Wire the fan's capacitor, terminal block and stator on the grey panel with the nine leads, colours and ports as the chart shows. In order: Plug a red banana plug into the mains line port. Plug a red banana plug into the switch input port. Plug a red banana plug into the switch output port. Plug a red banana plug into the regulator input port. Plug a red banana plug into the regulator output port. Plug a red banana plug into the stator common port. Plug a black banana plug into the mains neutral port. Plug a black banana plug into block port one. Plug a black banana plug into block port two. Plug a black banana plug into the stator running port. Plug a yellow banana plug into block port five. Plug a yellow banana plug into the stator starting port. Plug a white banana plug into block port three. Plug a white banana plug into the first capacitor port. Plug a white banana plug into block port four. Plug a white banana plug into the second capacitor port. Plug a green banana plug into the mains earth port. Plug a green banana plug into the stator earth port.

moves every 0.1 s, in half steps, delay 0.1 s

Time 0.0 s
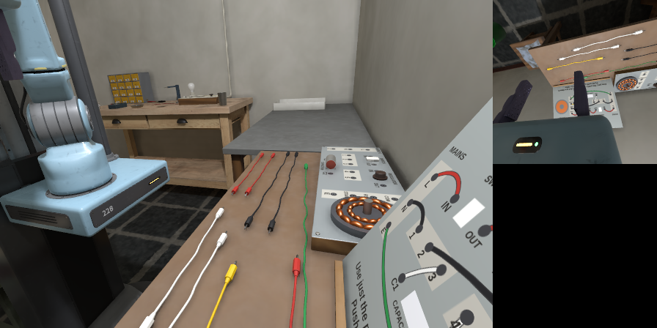C521 R438498316500600500532500595072e395421381

hold
B500505500
B500518500
B500532500
B500538500
B500532500
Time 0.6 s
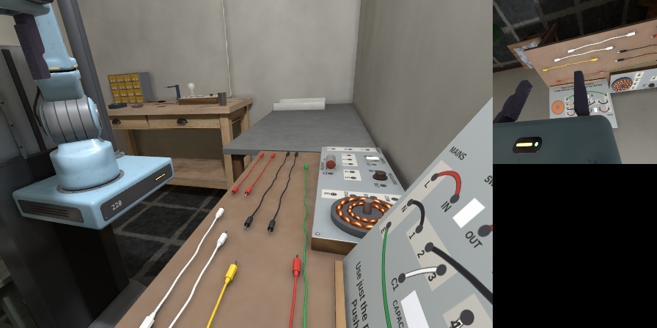C521 R441498325500600500532499595072e397421388

B500518500
hold
hold
hold
hold
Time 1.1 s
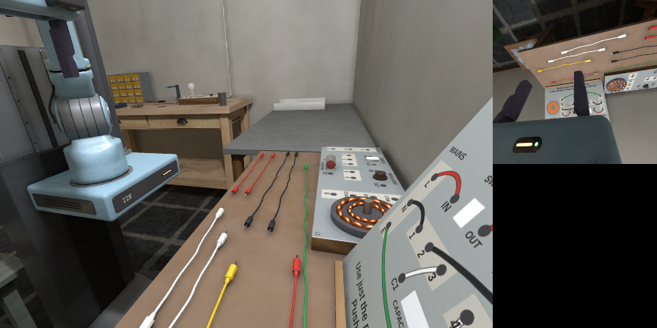C521 R443498331500600500532500595072e400421396

hold
R512510520503492503460
R524520542507484505460
R538532562509476506460
R543538575508472507463
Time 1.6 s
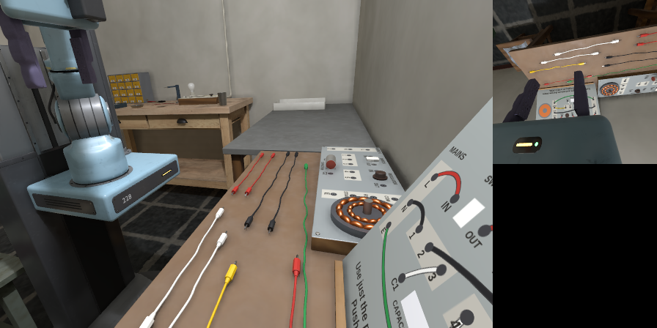C521 R447501337498600503524497597052e401421397

R548540584508468507500
R547540581507468505500
R547542581506468500500
R551542583507470498500
R552540581507470494500
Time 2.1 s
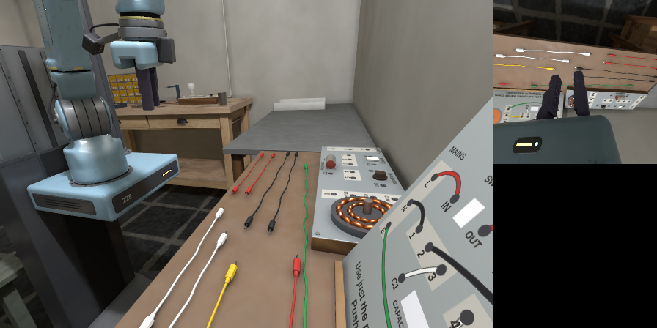C521 R460512360492599508494491599022e405422398

R552540581506470490500
R551540583506470485500
R552540581507470481500
R551538578510472480500
R549538578511472478500
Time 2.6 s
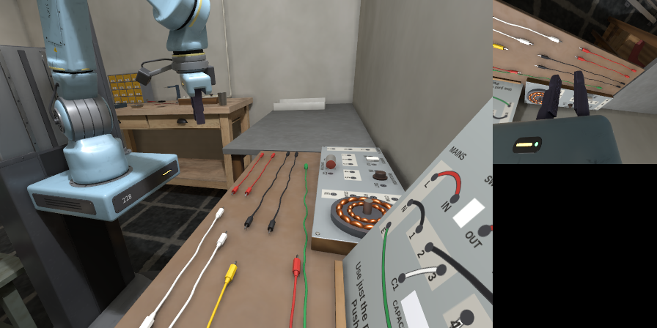C521 R474523383500599513465488593022e411423399

R548536575511474477500
R545532570511476477500
R540528561511480478500
R532524549511484483500
R523516535510488487500
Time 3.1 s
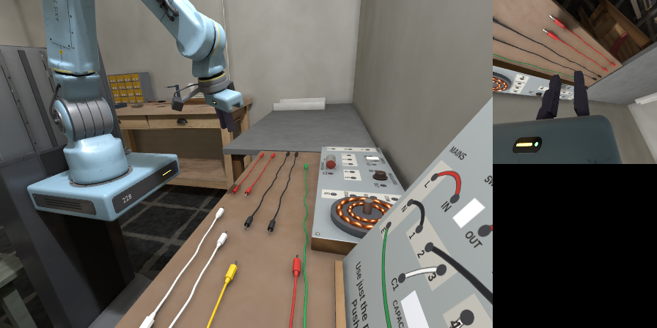C521 R486532402515596525442488581022e418426396

R514508519506494491500
R507504509
R503502503501500498500
hold
hold
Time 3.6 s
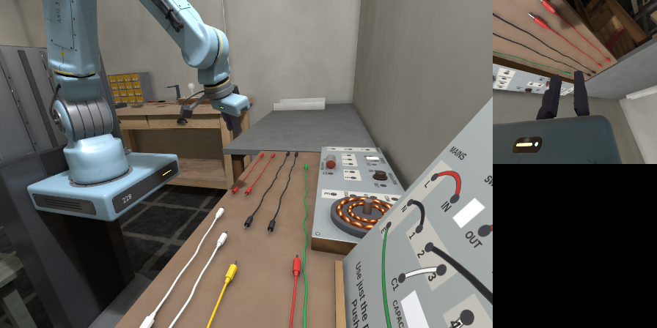C521 R488534406519594530438488578022e421427393

hold
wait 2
R512506520501494498500
R522510541502486494500
R535518563505480493500
R541522576506478491500
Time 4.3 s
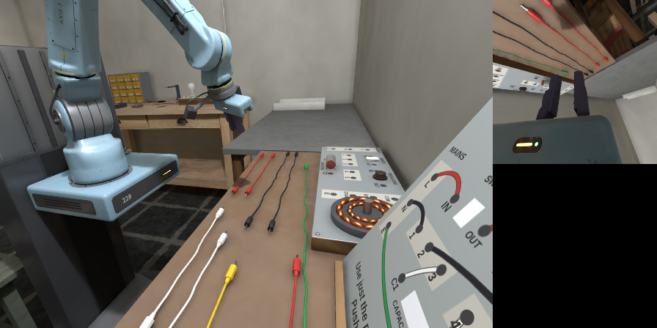C521 R491535411519593531434489574022e424428392

R547526583506476491500
R544530584506474490500
R544536580506474490500
R543540577506474490500
R543546577506474490500
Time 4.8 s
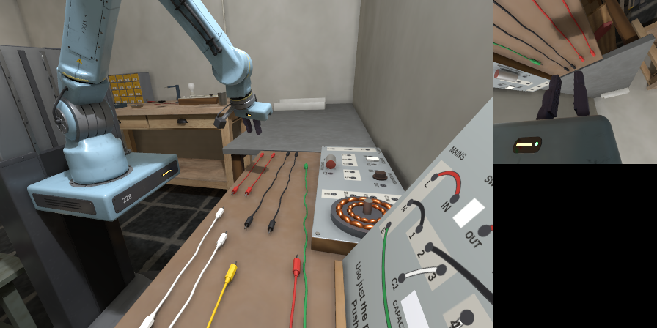C521 R502543433518589541418491557022e441437391

R540550574504476489500
R538552571504476489500
R537554569506476491500
R534550561506478491500
R527540552503482493500
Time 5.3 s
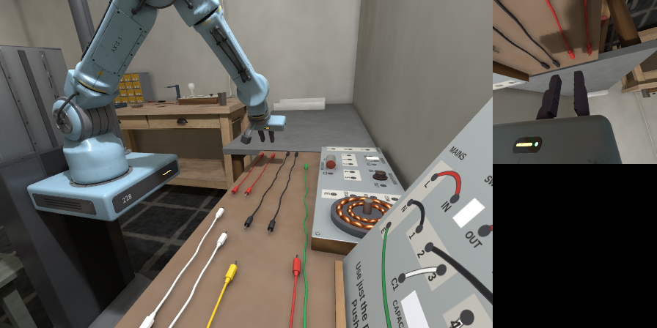C521 R513557453515586549406497535022e460453393

R519526533502488494500
R510514517501494496500
R503508508
R502502505501498498500
hold
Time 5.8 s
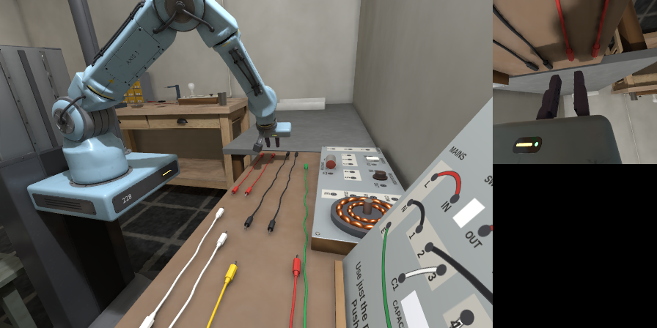C521 R517564462514584552403500525022e468462396

hold
R500502500
hold
R500500500
hold
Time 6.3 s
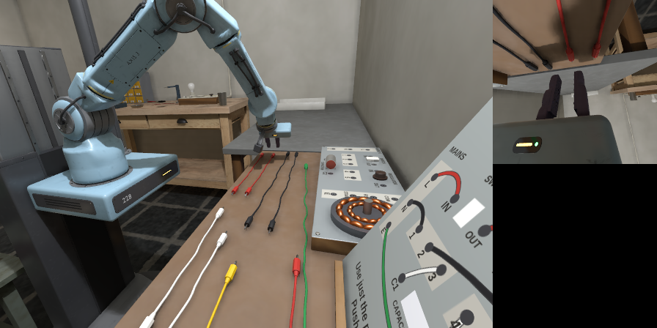C521 R518564462514584553403500524022e468462396

hold
hold
R499512508500508500500
R500524517500514500500
R502532518502514501500
R502536512500510500500
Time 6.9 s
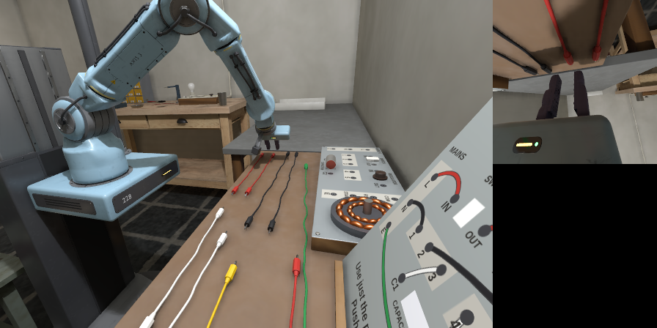C521 R517568465517584552405500531022e469463398

R502536505500506500500
R502532501
R503518497
hold
hold
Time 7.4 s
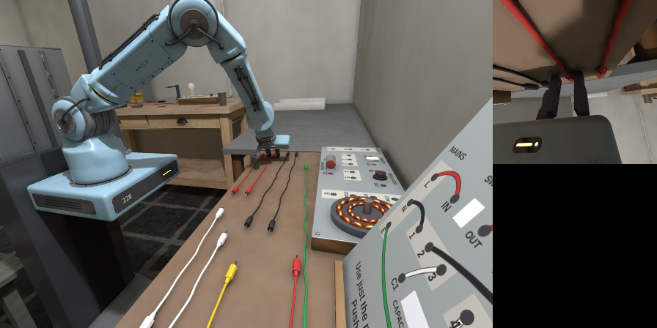C521 R518575465519584552406500535022e473469399

R500502500500500500479
hold
hold
hold
hold
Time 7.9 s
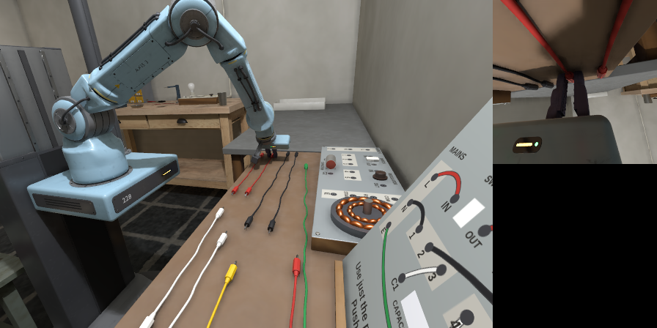C521 R518575465519584552406500535012e473469399

hold
hold
hold
R502478501496498500500
R506456502492496499500
R515454506482492497500
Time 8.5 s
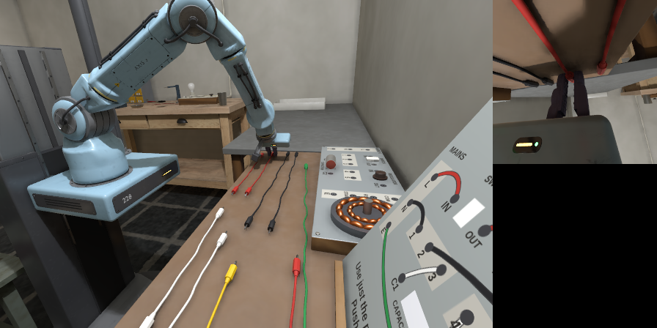C521 R519572465519584550406501534011e473467400

R525468508471488497500
R530476510465488497500
R531480508464488494500
R531482508464488492500
R533482509464488492500
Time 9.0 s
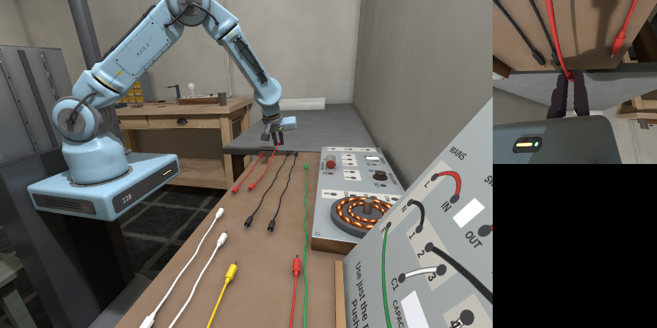C521 R525564467518595527403512521011e467457423

R533482509464488492500
R533482509464488492500
R533482509465488490500
R535482510463490490500
R537480510464490488500
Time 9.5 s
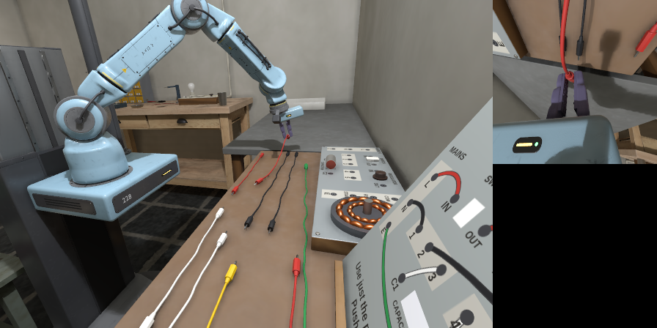C521 R534559470524597498403524504011e462457446

R537480510467488487500
R537478510467488487500
R539478511465488486500
R541478512467486485500
R541478512468486483500
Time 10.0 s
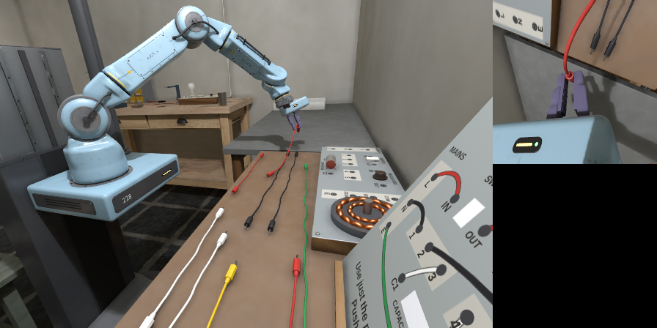C521 R545553473538588471408534483011e459464463

R541476510468486483500
R541478510470484484500
R543478506472482483500
R543478504472482483500
R545480501472480483500
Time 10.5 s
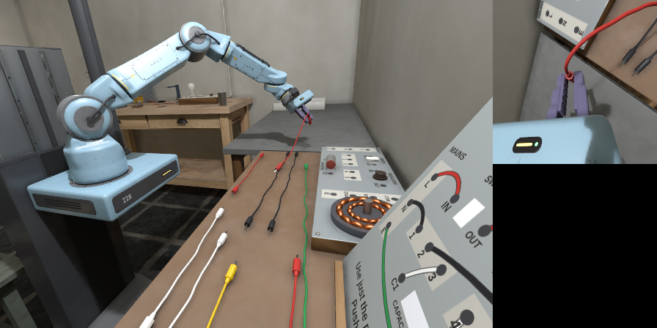C521 R556547475556570456418541460011e458473474

R545484494475478481500
R544484492477474482500
R544488487478472485500
R544492481479472487500
R542494476480470490500
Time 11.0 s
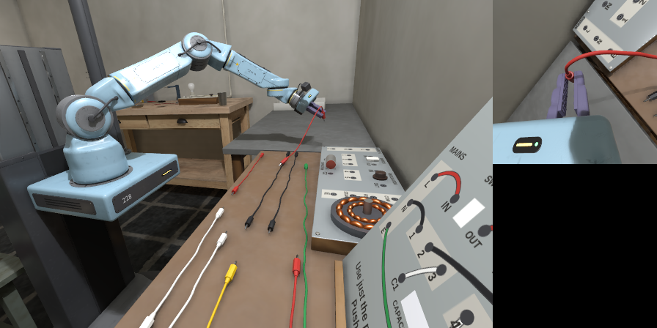C521 R569542473576550458437540433011e458480479

R540498469481468493500e502524512
R541502462484466498500e507530509
R538506459485466500500e508540512
R533508455484468502500e510554517
R529512454484470507500e515564512
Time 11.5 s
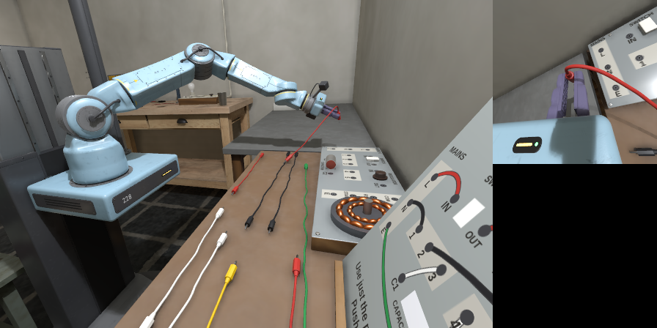C521 R579543463588542476462529412011e460488481

R535510449482466508500e524568499
R533514449480468512500e534544475
R530512452480470513500e538522459
R533516449480472513500e543514446
R539524451481474514500e547516435
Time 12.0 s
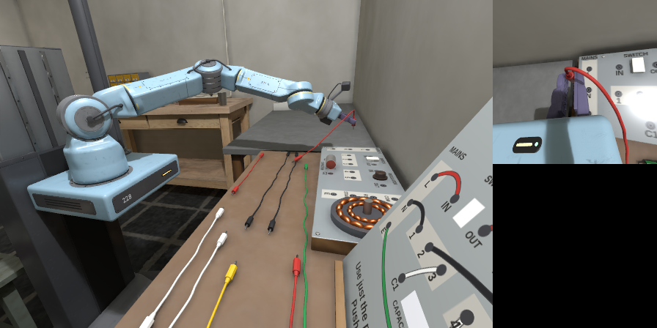C521 R588546450588548494488509401011e467500478

R546538465487482510500
R550548483493492506500
R536544497
R515526500
R504512501
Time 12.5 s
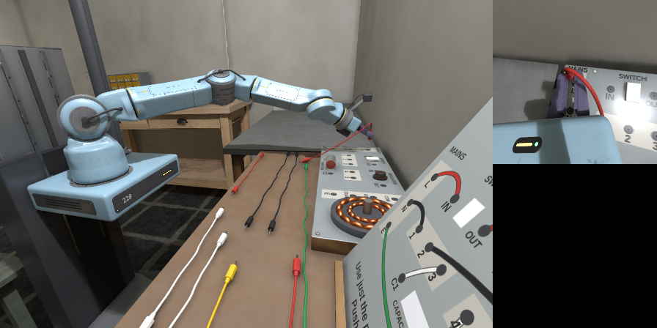C521 R599556444584554499498500400011e478509462

R502508501
R502504501
hold
hold
hold
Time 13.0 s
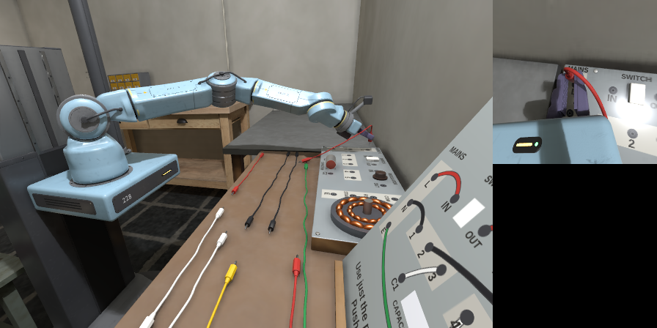C521 R599558444584554499498501400011e479511462

hold
hold
R497506501
R497512503501500503500
R496516505
R497514503
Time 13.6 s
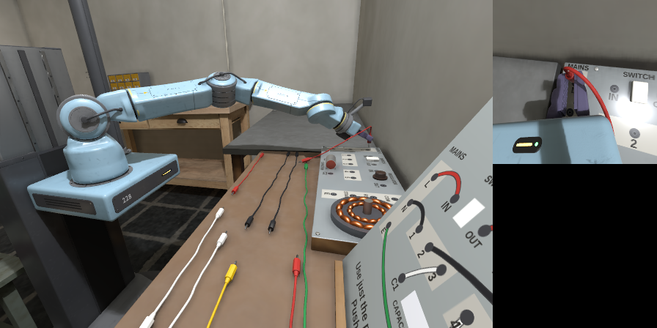C521 R599560445584554499498501400011e479512462

R499514502
R500514500
R500514500
R500514500
R500512500
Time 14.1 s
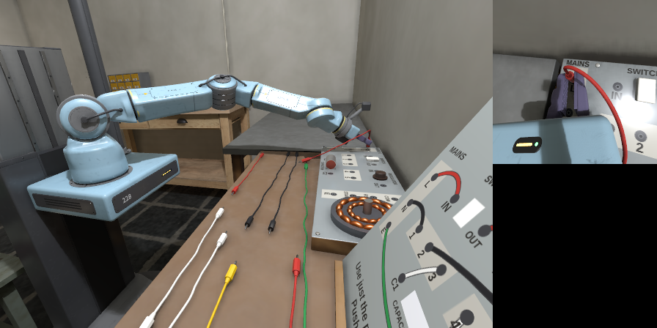C521 R598563445584554499498501400011e479513462

hold
hold
hold
hold
hold
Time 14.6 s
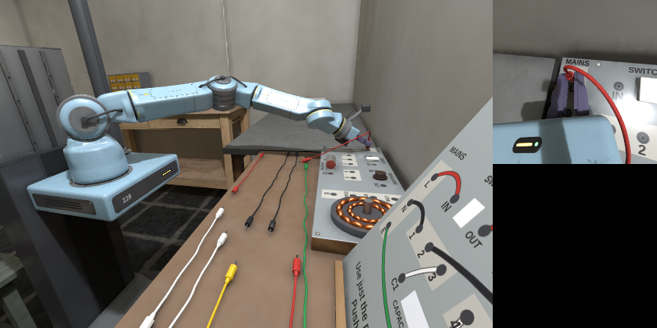C521 R598564445584554499498501400011e479514462

hold
hold
R500510500
R500518500
R500524500
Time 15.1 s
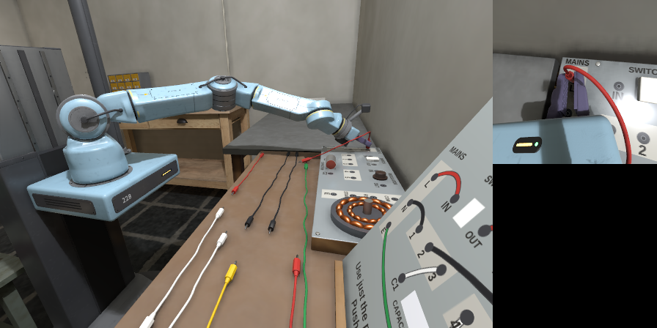C521 R598564445584554499498501400011e479514462

R500528500
hold
R500520500
hold
hold
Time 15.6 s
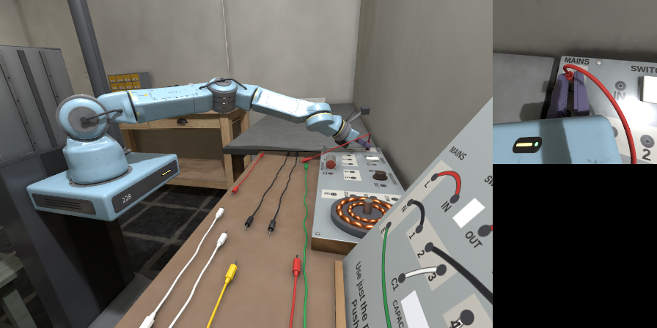C521 R598566445585553499498501400011e479516462

hold
hold
R500512500
R500504500
R500500500
R500498500
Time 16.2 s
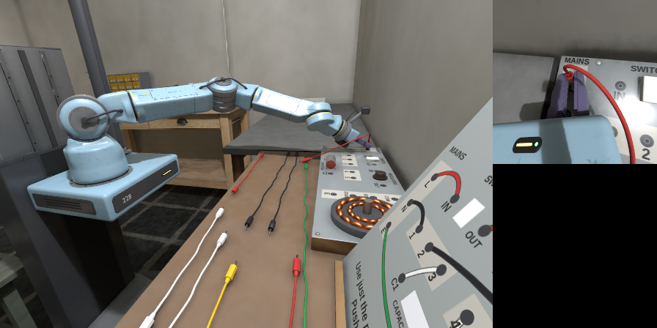C521 R598566445584554499498501400011e479515462

hold
hold
hold
R500496500
hold
R498494499
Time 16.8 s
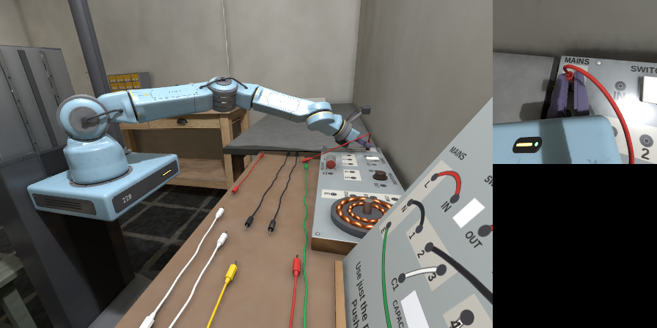C521 R598566445584555499498501400011e479515462

hold
hold
R498494499500500500510
hold
hold
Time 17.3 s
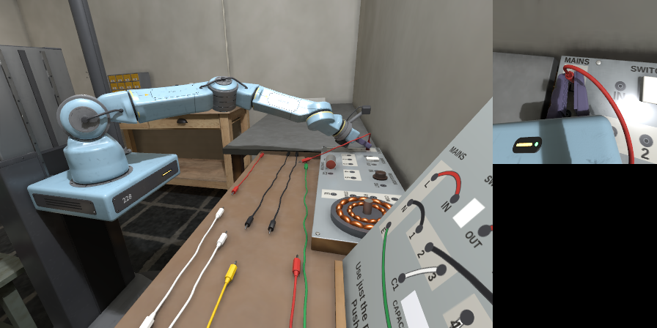C521 R599565445584555499498501400013e479515462

R500504500
R498502499
R482488497499500502500
R462474498500500504500
R452466500504504517500e476452533
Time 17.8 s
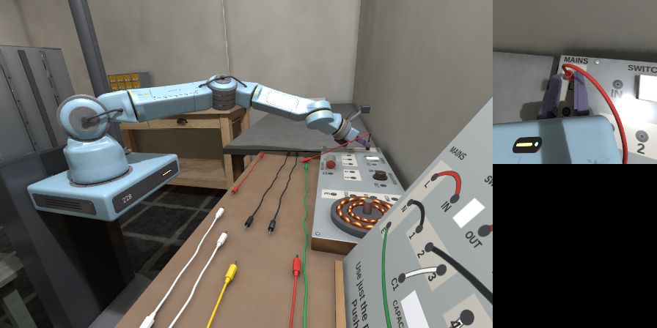C521 R597564444583555499498501400021e478513463

R454468501506506528500
R454468501506508535500
R452470502507510537500
R452478502506510539500
R449484499506508539500
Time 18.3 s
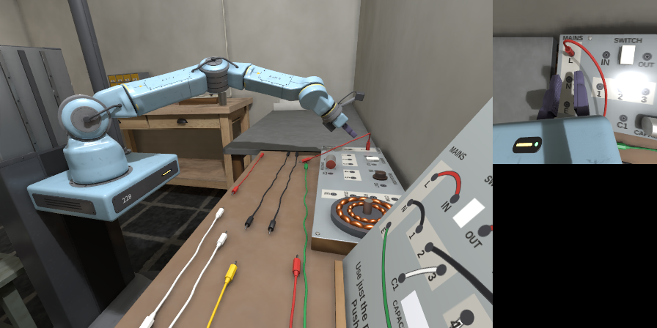C521 R584555445568574498492504400021e473498468

R446492496506510539500
R443500497506510539500
R442512499507508537500
R441516496507510537500
R440520493506510539500
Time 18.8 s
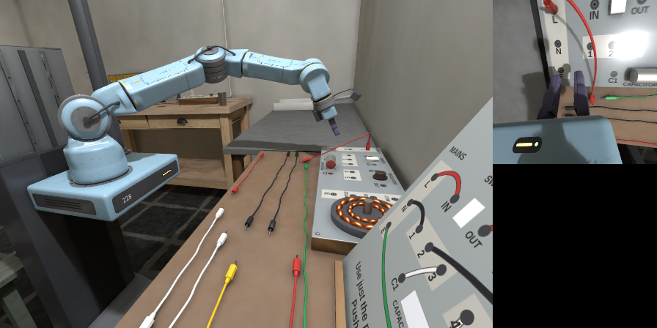C521 R569553444538593498483505402021e472491465

R442524494506508539500
R442526494506510539500
R443526497507510537500
R449526497506508535500
R458524496505506530500
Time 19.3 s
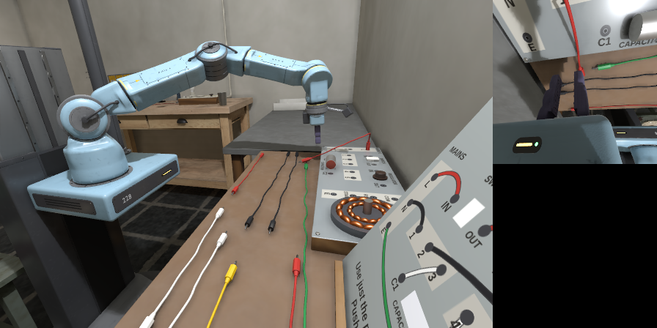C521 R553559443504600502472503404021e474489461

R471516497503504520500
R482510497501504513500
R491506501502502507500
hold
hold
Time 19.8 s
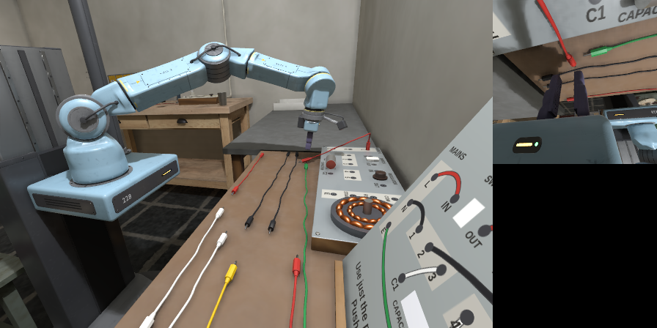C521 R546563443487599505469500405021e476491458

R500500500
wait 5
R500502500
hold
hold
hold
R498512499500494504500
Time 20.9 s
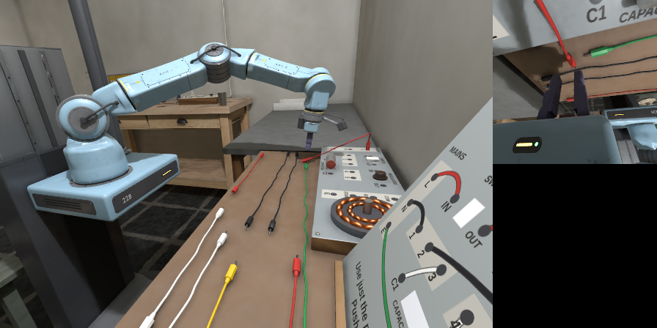C521 R546564443487599505469500405021e476491457

R496524499502488507500
R498532499502488507500
R497534501502488507500
R499536502
R499532502
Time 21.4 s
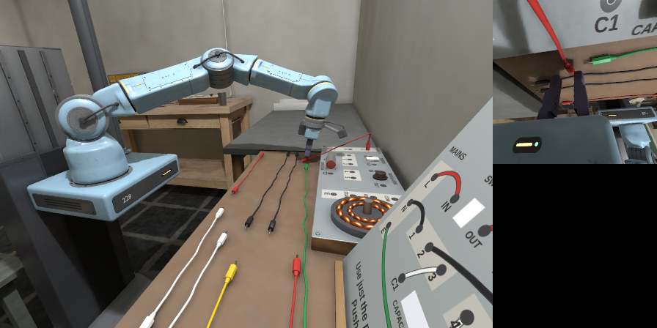C521 R545570443481598504477500403021e479496455

R501518503
hold
hold
R500500500500500500479
R500502500
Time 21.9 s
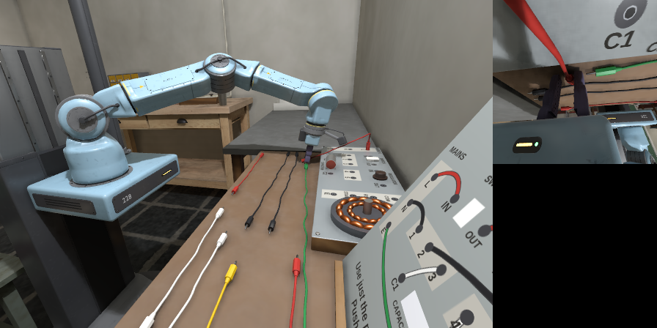C521 R545574443480598504478500402021e479499455

hold
hold
hold
hold
hold
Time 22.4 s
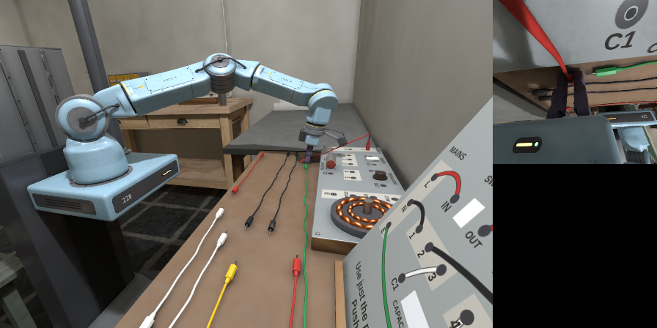C521 R545575443480598504478500402011e479499455

hold
R501478498501500498500
R505456498500500494500
R519450495496500483500
R530460490493500474500
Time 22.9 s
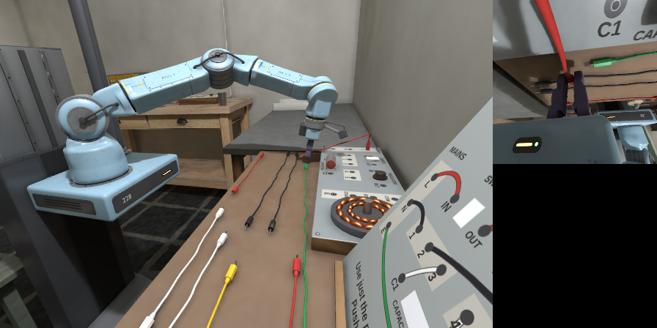C521 R547568442484599504478501402011e478495456

R537466489492500467500
R537470489490500466500e480488535
R537474489492498467500e480494535
R537476487492498465500
R538476485492500465500
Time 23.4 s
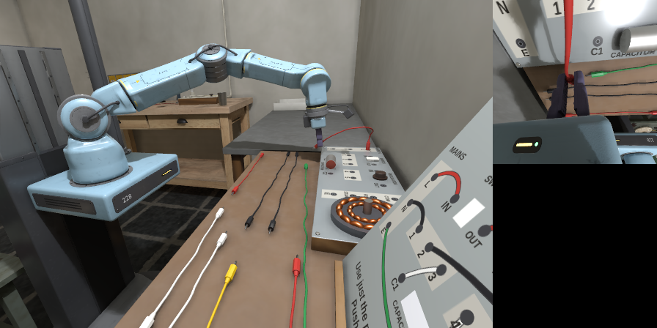C521 R557560439515599497479500402011e474491463

R539476488491500464500
R539478488492500465500
R539480488492500465500
R540482486492500467500
R539484488492500467500
